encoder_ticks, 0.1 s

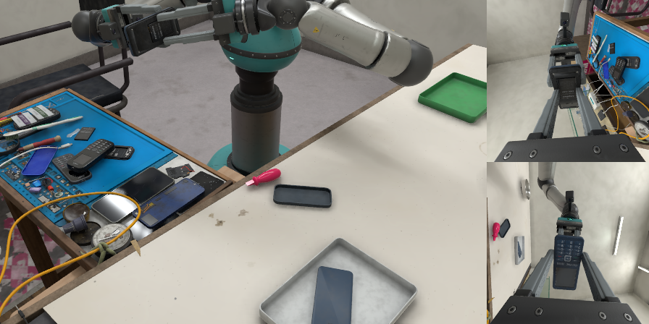R joints 57 36 -48 103 -32 44 -156, 389 67 297, -10 97 20, 3 -20 98, 55. L joints 49 77 -26 132 106 -35 79, 396 100 304, 56 -81 -19, -3 21 -98, 33. Torso joints 26. Camera 912 733 606, -60 -52 -61, -65 76 0
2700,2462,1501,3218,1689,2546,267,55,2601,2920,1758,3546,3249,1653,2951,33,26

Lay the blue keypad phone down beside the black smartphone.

2700,2461,1502,3218,1689,2545,267,45,2583,2938,1773,3542,3284,1658,2919,29,26
